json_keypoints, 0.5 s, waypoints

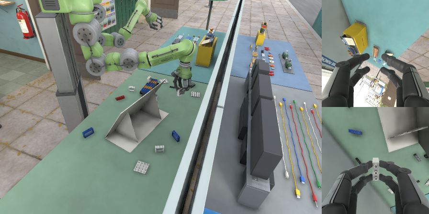R 566 -270 249, -1 -1 -100, -48 87 0, 9, tips 18 -11 145, 18 14 146, -18 13 145, -18 -11 145. L 562 497 396, 63 39 -67, -77 43 -47, 26, tips 19 21 146, 18 -21 146, -18 -21 147, -18 21 146. Base. Camera 230 -1220 880, 18 77 -61, 98 -19 5
{"right": {"points": [566.5, -269.2, 369.0, 572.4, -282.7, 249.1, 558.6, -257.7, 249.0], "thumb": [18.5, -10.8, 145.5], "index": [18.4, 13.7, 145.7], "middle": [-18.4, 13.2, 145.3], "ring": [-18.4, -11.5, 145.4]}, "left": {"points": [486.2, 450.1, 477.0, 543.9, 507.1, 385.5, 579.6, 487.2, 407.3], "thumb": [18.8, 21.1, 146.2], "index": [18.4, -21.2, 146.3], "middle": [-18.4, -21.0, 146.8], "ring": [-18.4, 20.9, 146.4]}, "base": [0.0, 0.0, 0.000]}

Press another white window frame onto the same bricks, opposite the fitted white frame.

{"right": {"points": [553.7, -72.7, 367.1, 558.7, -81.1, 247.1, 545.1, -66.4, 247.2], "thumb": [18.4, 19.8, 125.6], "index": [18.4, -29.4, 115.7], "middle": [-18.4, -28.9, 116.2], "ring": [-18.4, 30.3, 114.9]}, "left": {"points": [486.2, 450.7, 476.8, 544.0, 507.6, 385.4, 579.4, 487.8, 407.1], "index": [18.4, -21.0, 146.5], "middle": [-18.4, -21.3, 146.9], "ring": [-18.4, 21.2, 146.5]}}
